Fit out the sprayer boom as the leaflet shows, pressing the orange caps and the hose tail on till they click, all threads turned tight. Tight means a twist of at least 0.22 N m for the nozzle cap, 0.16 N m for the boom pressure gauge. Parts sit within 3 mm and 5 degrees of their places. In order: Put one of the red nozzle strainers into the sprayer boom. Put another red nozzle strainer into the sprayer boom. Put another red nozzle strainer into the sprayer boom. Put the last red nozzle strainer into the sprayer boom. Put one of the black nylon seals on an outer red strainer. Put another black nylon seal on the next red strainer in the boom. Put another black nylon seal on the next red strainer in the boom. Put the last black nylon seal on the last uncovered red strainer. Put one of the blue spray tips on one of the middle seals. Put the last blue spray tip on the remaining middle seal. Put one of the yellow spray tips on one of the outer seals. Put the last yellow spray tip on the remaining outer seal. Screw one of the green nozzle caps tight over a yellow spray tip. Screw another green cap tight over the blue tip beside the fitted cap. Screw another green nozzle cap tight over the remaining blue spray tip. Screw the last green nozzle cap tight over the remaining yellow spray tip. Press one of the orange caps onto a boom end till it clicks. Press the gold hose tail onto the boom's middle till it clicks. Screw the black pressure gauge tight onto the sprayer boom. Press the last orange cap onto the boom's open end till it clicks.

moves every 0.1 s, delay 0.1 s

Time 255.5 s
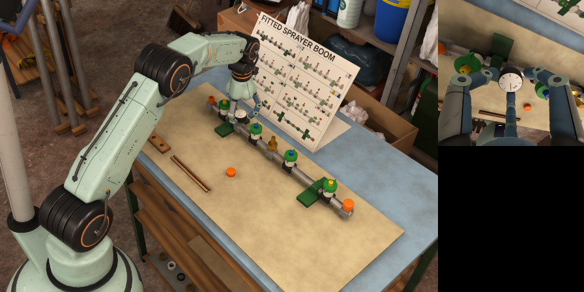C545 R517752536501600500560499420051t500467646i529517647m471516646e469661469

R500500500500448501500
R501500500500447501500
R501500501500448500500
R500500501500448500500
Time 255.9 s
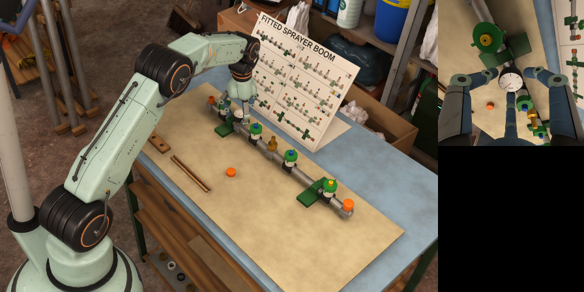C545 R517752536501600500597499476052t500467646i529517647m471517646e469661469

R500500500500448500500
R500500500500447500500
R500500501500448500500
R499500501500448500500
